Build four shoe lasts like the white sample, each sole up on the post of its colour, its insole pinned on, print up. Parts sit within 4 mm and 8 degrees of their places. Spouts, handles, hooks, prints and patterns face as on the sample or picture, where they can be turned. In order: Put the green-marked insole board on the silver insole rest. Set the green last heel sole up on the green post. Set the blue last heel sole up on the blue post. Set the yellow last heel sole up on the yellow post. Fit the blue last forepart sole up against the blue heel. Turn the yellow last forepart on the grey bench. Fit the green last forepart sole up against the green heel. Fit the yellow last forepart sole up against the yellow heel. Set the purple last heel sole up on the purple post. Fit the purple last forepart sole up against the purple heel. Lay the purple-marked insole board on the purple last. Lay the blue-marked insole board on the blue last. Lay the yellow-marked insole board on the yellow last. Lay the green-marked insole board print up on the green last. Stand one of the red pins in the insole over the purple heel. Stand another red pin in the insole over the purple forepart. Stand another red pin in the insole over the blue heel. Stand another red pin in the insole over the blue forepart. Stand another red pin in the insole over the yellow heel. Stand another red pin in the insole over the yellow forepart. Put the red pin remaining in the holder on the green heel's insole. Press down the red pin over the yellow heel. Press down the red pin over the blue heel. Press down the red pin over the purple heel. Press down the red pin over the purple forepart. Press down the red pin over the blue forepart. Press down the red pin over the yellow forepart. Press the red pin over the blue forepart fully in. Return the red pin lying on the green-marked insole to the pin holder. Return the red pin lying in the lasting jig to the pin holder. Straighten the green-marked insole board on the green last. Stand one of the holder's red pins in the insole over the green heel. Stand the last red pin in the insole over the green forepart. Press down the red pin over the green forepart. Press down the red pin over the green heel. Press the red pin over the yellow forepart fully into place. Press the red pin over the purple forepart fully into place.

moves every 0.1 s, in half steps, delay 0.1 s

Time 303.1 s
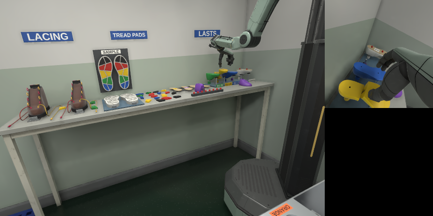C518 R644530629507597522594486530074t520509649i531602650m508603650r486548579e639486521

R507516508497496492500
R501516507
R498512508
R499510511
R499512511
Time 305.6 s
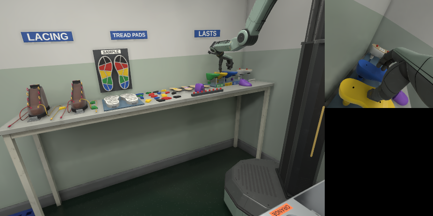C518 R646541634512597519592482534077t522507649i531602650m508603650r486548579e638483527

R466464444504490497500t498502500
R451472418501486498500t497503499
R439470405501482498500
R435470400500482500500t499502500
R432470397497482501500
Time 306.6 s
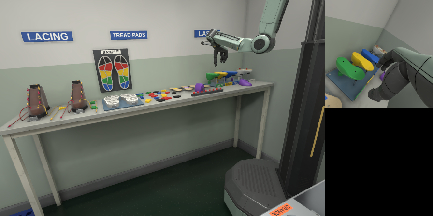C518 R616522588508597525578478559074t520510649i531602650m508603650r486548579e644496490

R472488458497492501500
R486494479
hold
R498500499499500502500
hold
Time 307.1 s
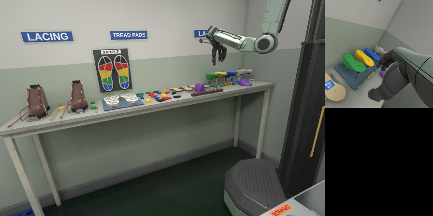C518 R610519580507597524575479563074t520510649i531602650m508603650r486548579e645496486

hold
R500504500
R500514500e500514500
R500528500e500530500
R500540500e501540498
R500548500e501542498
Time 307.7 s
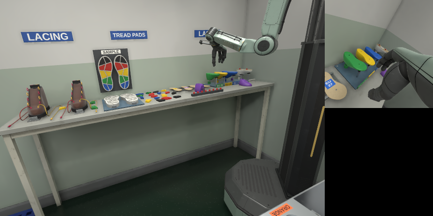C518 R610523580506597524575480563074t520510649i531602650m508603650r486548579e645499486

R500550500e504542497
R500544500e501540498
R500538500e500540500
R500540500e500542500
R500540500e500542500
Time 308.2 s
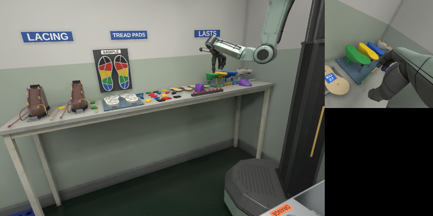C518 R610536580506597524575480563074t520510649i531602650m508603650r486548579e646511486

R500542500e501542498
R500542500e501542498
R500540500e500540500
R500538500e500540500
R500538500e500540500
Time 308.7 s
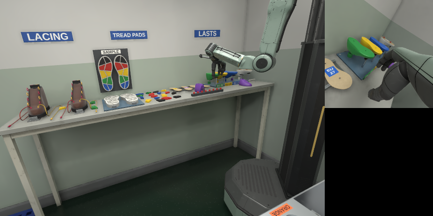C518 R610547580506597524575480563074t520510649i531602650m508603650r486548579e646522486

R500540500e500540500
R500538500e500540500
R501530498e499540502
R500518500e497532501
hold
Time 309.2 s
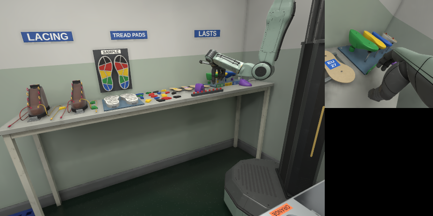C518 R610557580506597524575480563074t520510649i531602650m508603650r486548579e646533486

R500502500
hold
hold
hold
R496498498496494498500t500501500i500497500m500497500
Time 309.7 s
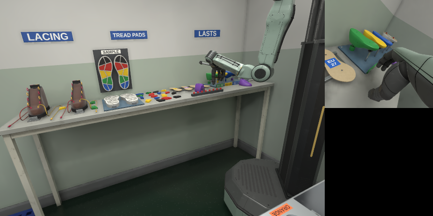C518 R610558580506597524575480563074t520510649i531602650m508603650r486548579e645535486

R493496496490488497500t500504500i500496500m500495500
R488494496483476493500m500496500
R485492494478466491500t500504500i499498500
R481490490473458491500t500513499i499492500m500493499r500501498
R479490489472452490500t500499500i500499500m500499500r500500501
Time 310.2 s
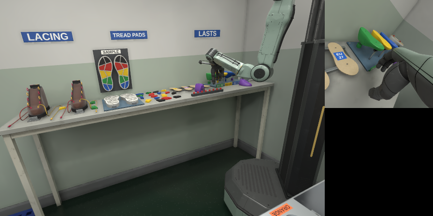C518 R608557578508599513562485577066t520514649i531599650m508599650r486548579e645535487

R476488490472448490500t500497500m500501500r500500501
R475488487474448489500
R475488487478448491500i500502500m500502500
R476488485480446492500
R476488485481444493500
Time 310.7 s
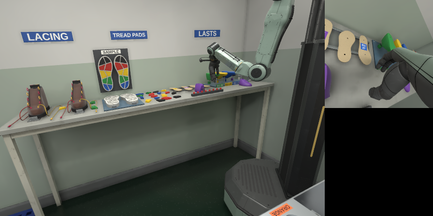C518 R602554574517598494517503598064t520514649i531598650m508598650r486548580e643534490

R476488485483444493500
R477488483488444494500
R475490483489442494500
R474490480491440495500
R476488481495442497500
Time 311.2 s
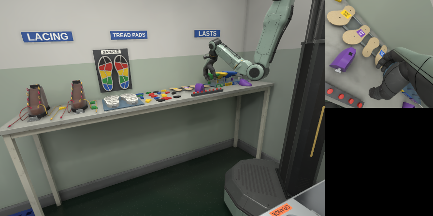C518 R595550570528596492464518592065t520514649i531598650m508598650r486548580e642534492

R476488481496442498500
R477488479499442497500
R479488480503442499500
R480490478504442500500
R480492478508442502500
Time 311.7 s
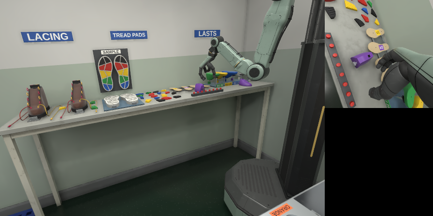C518 R589547565531595509421521558065t520514649i531598650m508598650r486548580e642534492

R478496477512442504500
R480498478513442505500
R480500478515444506500
R480502478519446507500
R483506477520446508500
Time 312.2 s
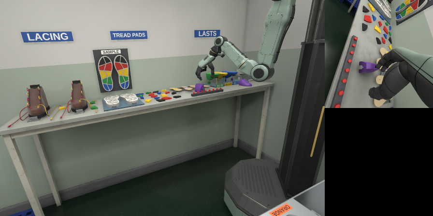C518 R582546560517593534401515509065t520514649i531598650m508598650r486548580e646535487

R483518477525448509500
R482530479527450509500
R485538481526456511500
R488540485524464510500
R492532489517474507500
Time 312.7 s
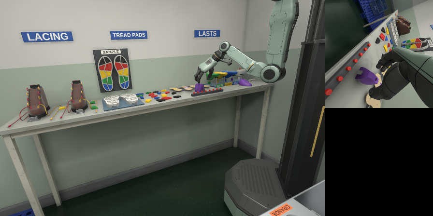C518 R576551555487582556407510465065t520514649i531598650m508598650r486548580e656536476

R495520493509484505500
R497510496505494503500
hold
hold
hold
